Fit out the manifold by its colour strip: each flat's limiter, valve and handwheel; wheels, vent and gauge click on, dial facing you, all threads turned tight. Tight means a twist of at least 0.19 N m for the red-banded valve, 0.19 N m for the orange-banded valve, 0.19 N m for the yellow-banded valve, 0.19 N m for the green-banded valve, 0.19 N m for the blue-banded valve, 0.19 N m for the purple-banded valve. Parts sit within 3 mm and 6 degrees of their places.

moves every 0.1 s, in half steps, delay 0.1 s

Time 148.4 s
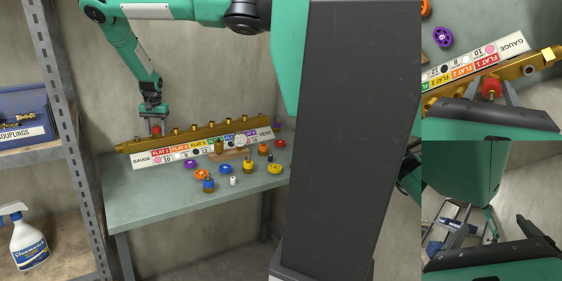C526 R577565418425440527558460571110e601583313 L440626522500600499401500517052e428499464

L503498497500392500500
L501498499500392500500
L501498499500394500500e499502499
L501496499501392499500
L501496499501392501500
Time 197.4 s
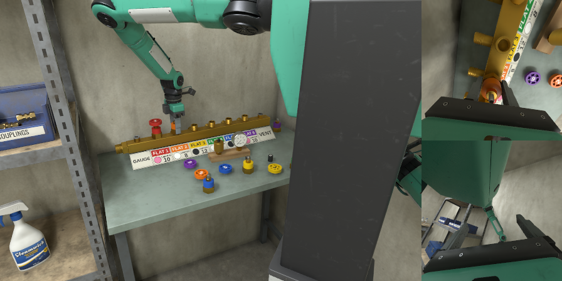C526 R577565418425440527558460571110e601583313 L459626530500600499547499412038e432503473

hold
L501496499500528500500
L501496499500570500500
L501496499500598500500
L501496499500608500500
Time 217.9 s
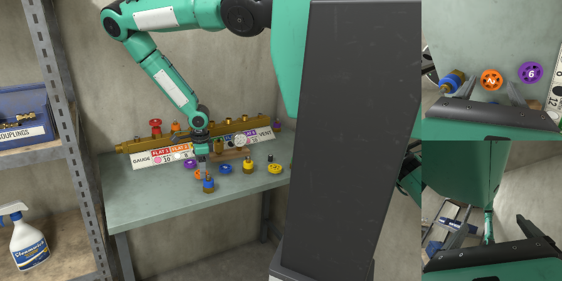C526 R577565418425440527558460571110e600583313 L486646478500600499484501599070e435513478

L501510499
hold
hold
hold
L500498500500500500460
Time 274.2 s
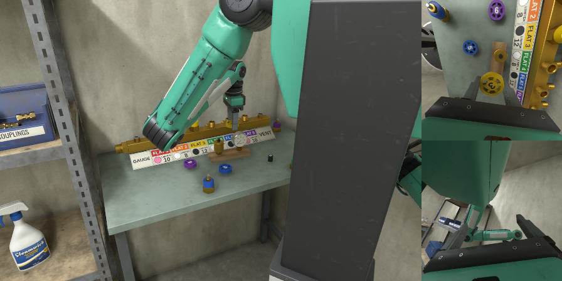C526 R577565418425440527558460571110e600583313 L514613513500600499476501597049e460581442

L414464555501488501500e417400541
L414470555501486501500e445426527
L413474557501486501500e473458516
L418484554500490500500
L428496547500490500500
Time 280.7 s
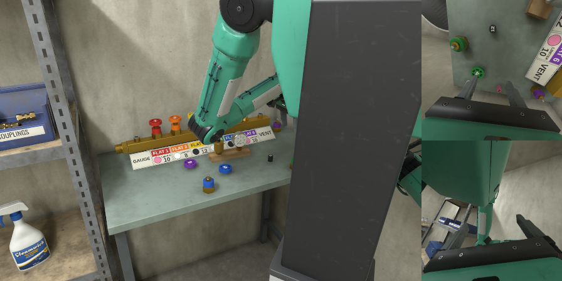C526 R577565418425440527558460571110e600583313 L579623519517598507458500591064e493590463

L602536477
L600540478
L589542481
L575542484
L552540487
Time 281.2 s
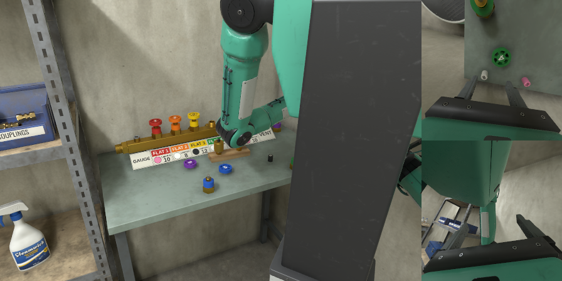C526 R577565418425440527558460571110e600583313 L603632514517598507459500591064e515594464

L531536491
L513524496
hold
L500500497
hold
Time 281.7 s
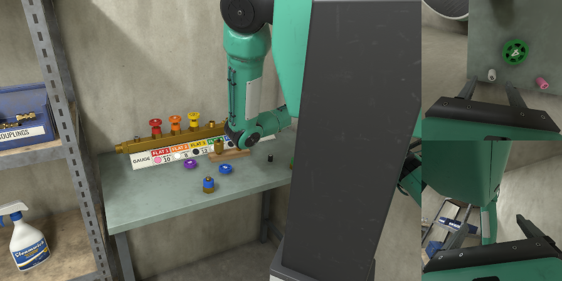C526 R577565418425440527558460571110e600583313 L612640512518598508459500591064e521595462

L499498499500500500478
L499508499
L499522499
L500526497
L501518499
L500510497
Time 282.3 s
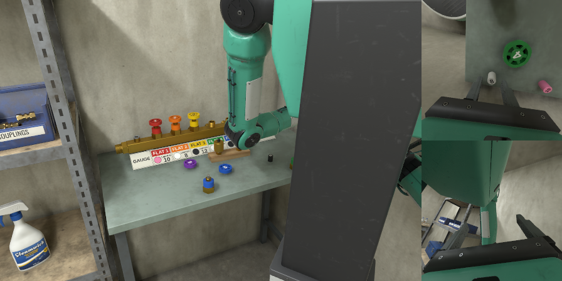C526 R577565418425440527558460571110e600583313 L612644512518598507458501591042e522595462

hold
L499500499
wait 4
L499498499
hold
hold
L499498499501500499473
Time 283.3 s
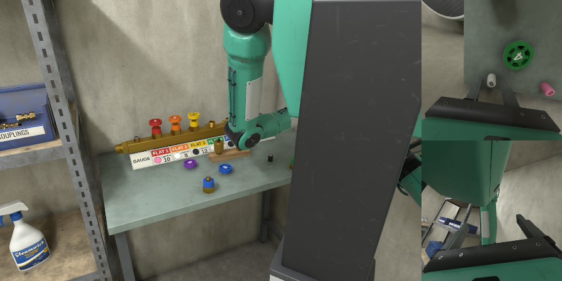C526 R577565418425440527558460571110e600583313 L612646512518598508458500591042e522595462

hold
L499498499500500500500
L500498497
hold
L499486499500500500496
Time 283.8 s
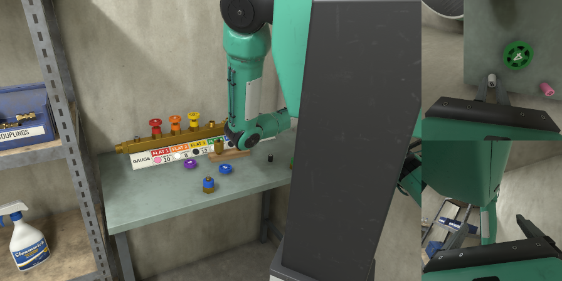C526 R577565418425440527558460571110e600583313 L611646512518598508458500591019e521595461

L496468499500498500500
L479456504500494500500
L452452511500490500500
L427454520500488500500
L411456524500486500500
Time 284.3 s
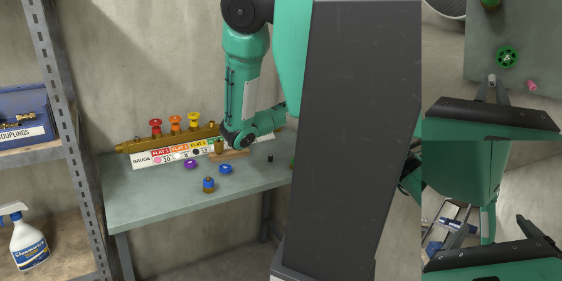C526 R578565418425440527558460571110e600583313 L605637514518598509454500589019e517595462

L404460526500486500500
L404464526500486500500e438494492
L403468527500484500500
L404470526500484500500
L404470526501484501500
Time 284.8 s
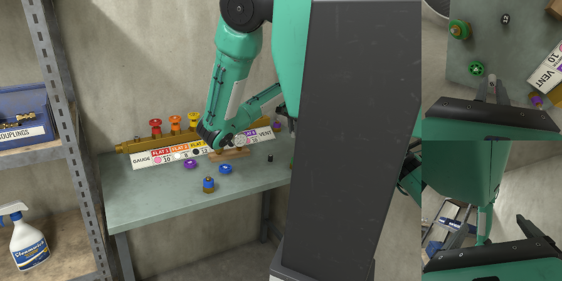C526 R577565418425440527558460571110e600583313 L579627522517598511442501581019e500593460

L403472527500486503500
L403472527499486501500
L401474526500484500500
L401476526500484500500
L401476526501484501500
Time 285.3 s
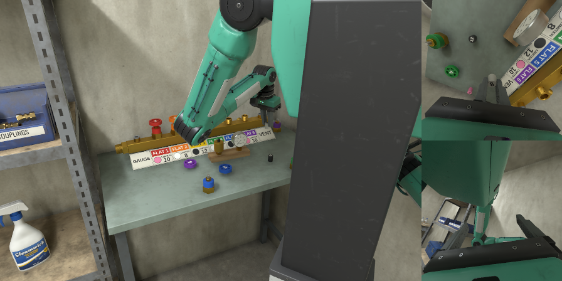C526 R577565418425440527558460571110e600583313 L552620530515598513431501572019e482588459

L403476527501486501500e450480487
L403478527500486500500
L400480527500484500500
L401482526501484501500
L400484524501484501500
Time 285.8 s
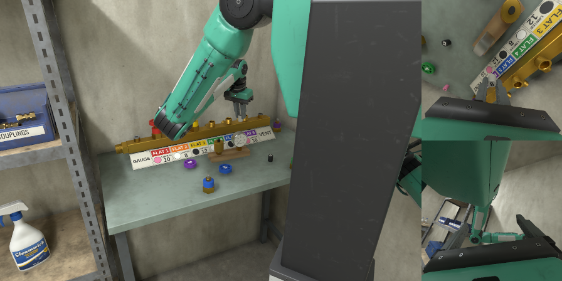C526 R577565418425440527558460571110e600583313 L525615538513598515421501562019e468582455

L400486524500486500500
L408490524500486500500
L422496521500488503500e483488494
L442506516500490503500
L463514509501494501500
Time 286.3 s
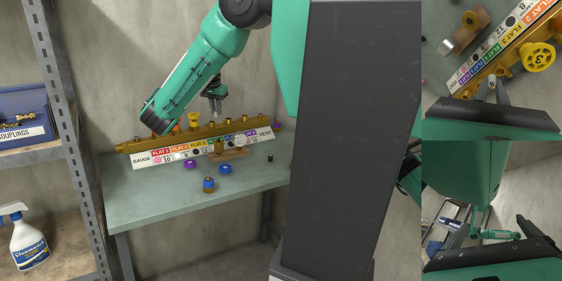C526 R577565418425440527558460571110e600583313 L501613545510598516414501551019e459577453

L479512504500496500500
L492504500500498500500
hold
hold
hold
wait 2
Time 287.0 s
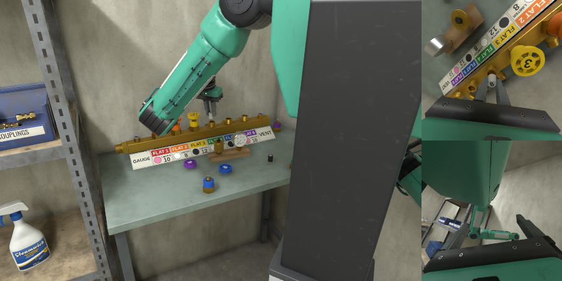C526 R577565418425440527558460571110e600583313 L496615546510598517413500549019e459577452

L504496496
hold
hold
L500500497
L501508499
L501516499
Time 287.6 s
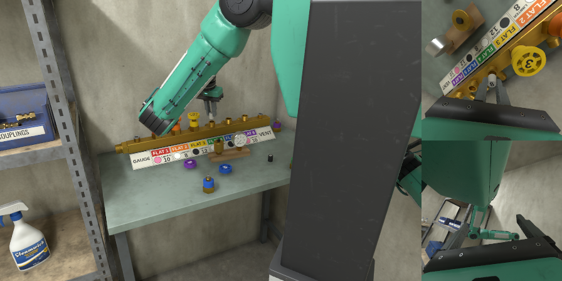C526 R577565418425440527558460571110e600583313 L497616546510598517413500549019e459577452

L501522499
L501522499
L501520496
L500516494
L499508496
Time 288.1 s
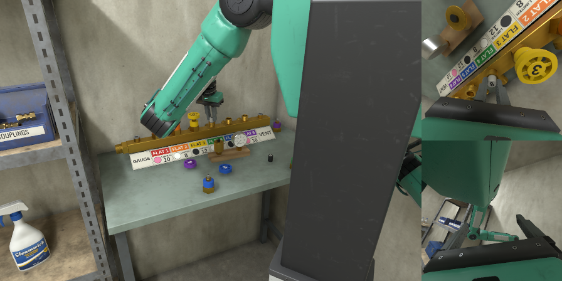C526 R577565418425440527558460571110e600583313 L497621547510598517413500549019e460578451

hold
L501498496
hold
L501498496500500500540
L499498496500500500540
L500498497500500500531
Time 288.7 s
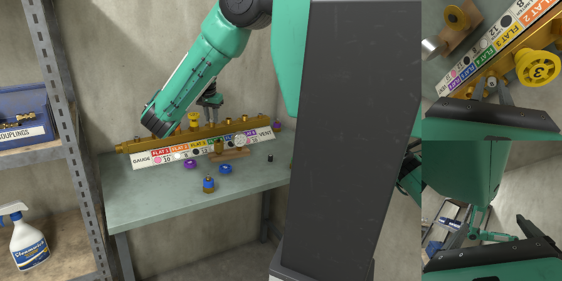C526 R577565418425440527558460571110e600583313 L497623546510598517413500549040e460578450

L501496499
L501494499
L501478496497498503500
L507462493494496503500
L527454479493488504500
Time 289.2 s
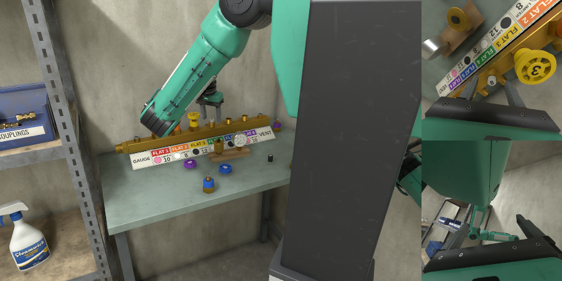C526 R577565418425440527558460571110e600583313 L497620546509598516412500548060e460578451

L551458463493480504500
L571472449492476503500
L583488439492474503500
L587498437493472501500
L587502440493472501500e528520500
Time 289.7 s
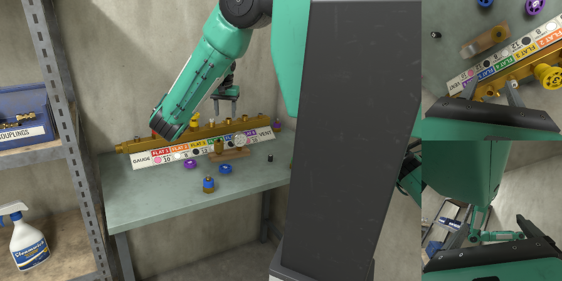C526 R577565418425440527558460571110e600583313 L513613534503599510405500530060e466582452

L586508439493472501500e504498516
L585512437492472500500e494488525
L585516437492472500500e499488530
L586516439492472500500e507490533
L587518437493472499500e516498530
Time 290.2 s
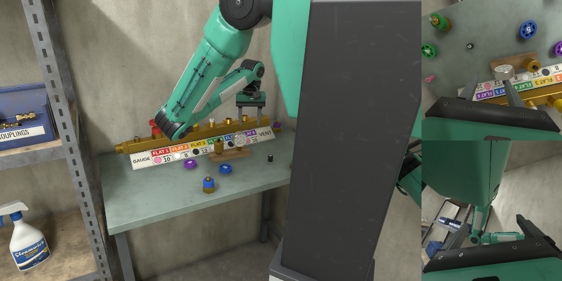C526 R577565418425440527558460571110e600583313 L536616518500600503400499503060e469583456

L587522437493472499500e537518511
L585524437496474499500
L583524439499474499500
L585526437501472499500
L582528440500472500500
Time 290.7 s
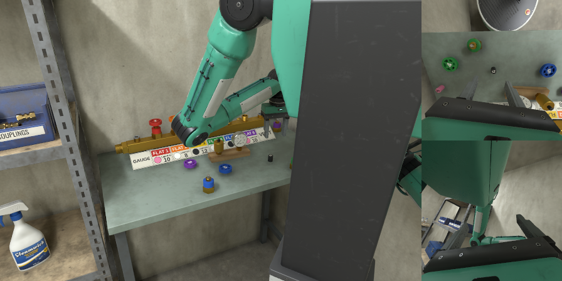C526 R577565418425440527558460571110e600583313 L559622502500600499403500478060e481589456

L572528447500476500500
L559526457500480500500
L541524470500486500500
L525520480501490499500
L511512489
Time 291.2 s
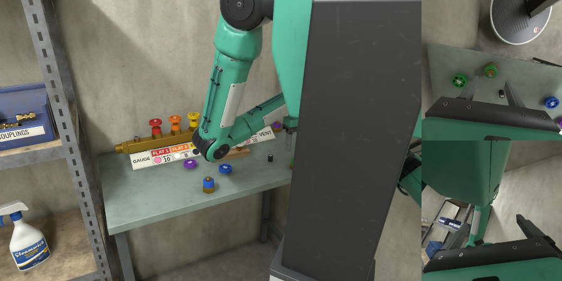C526 R578565418425440527558460571110e600583313 L575629491499600499409499460060e497597448

L503504494
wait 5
L499498499
hold
L500498500
hold
hold
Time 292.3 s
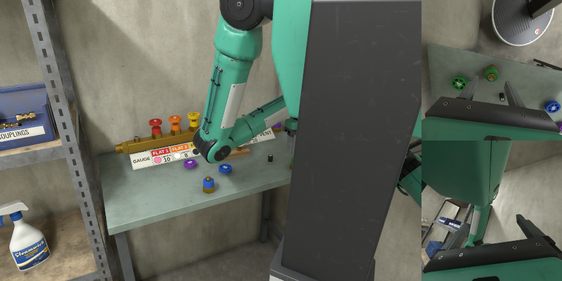C526 R577565418425440527558460571110e600583313 L576631490500600500409500458060e498597446

L499530499
L499560499
L497568497
L499556499
L500544497
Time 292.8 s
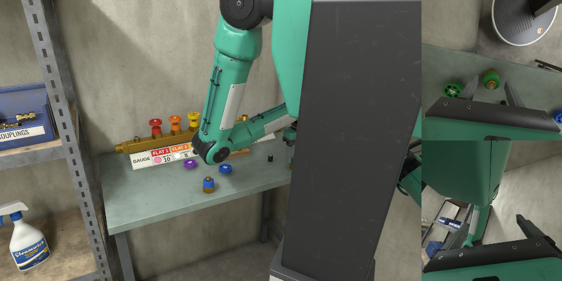C526 R577565418425440527558460571110e600583313 L576642490500600500409500458060e497597444

L500530497e497500500
L500514497
hold
L500498500
hold
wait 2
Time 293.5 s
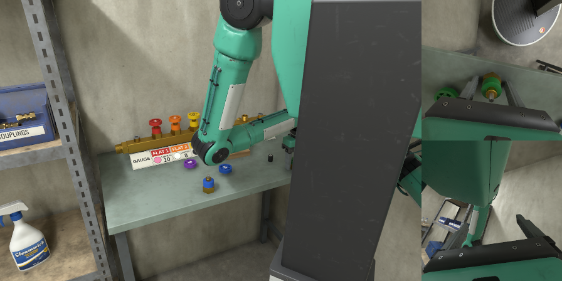C526 R577565418425440527558460571110e600583313 L576648490500600500409500458060e496598443

Le489492520
L501498499e472480554
Le461468579
Le462462586
Le466458585
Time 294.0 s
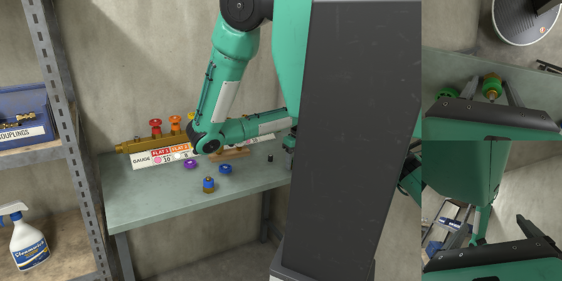C526 R577565418425440527558460571110e600583313 L576648491500600500409500458060e491594453

Le475454582
Le480450582
Le486450579
L501496499499500499500e492448576
L501496499e497448574
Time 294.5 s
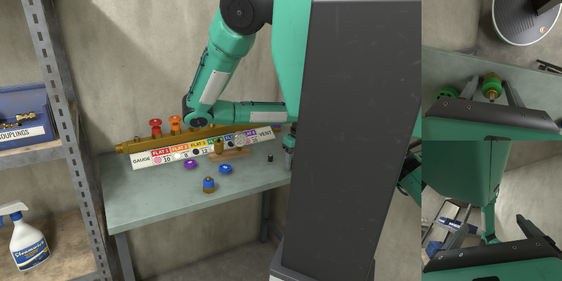C526 R577565418425440527558460571110e600583313 L576648490500600500409500458060e485581475

Le504446569
Le509446565
Le513446564
Le519446561
Le521444558
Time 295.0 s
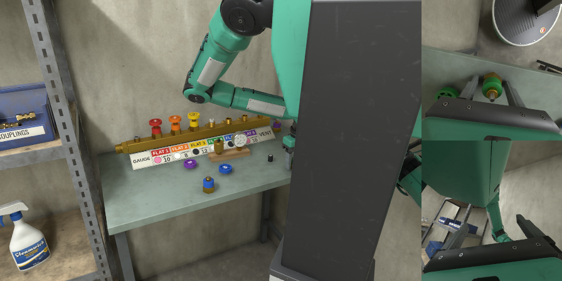C526 R577565418425440527558460571110e600583313 L576648490500600500409500458060e487567494

Le527444555
Le531444551
L503498497e534444548
Le538446544
Le526464528
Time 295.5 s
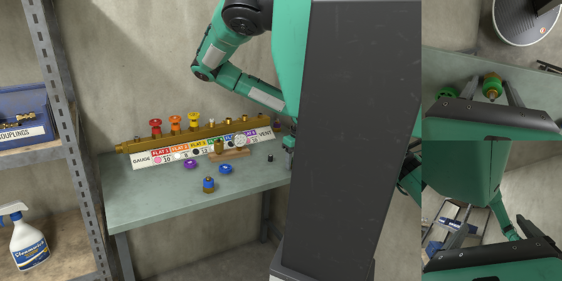C526 R577565418425440527558460571110e600583313 L576648491500600500409500458060e494552508

hold
hold
L499496499500498500468
hold
L500498497500500500500
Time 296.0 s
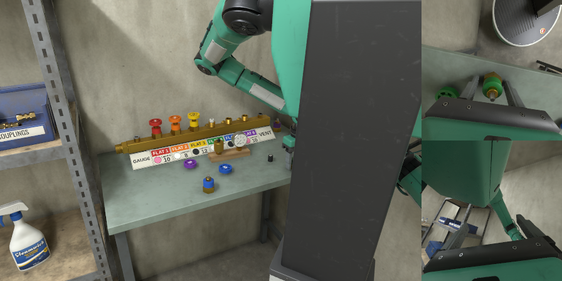C526 R577565418425440527558460571110e600583313 L576648491500600500409500458059e497547512

hold
hold
L500486497
L499468499
L486446509500496500500
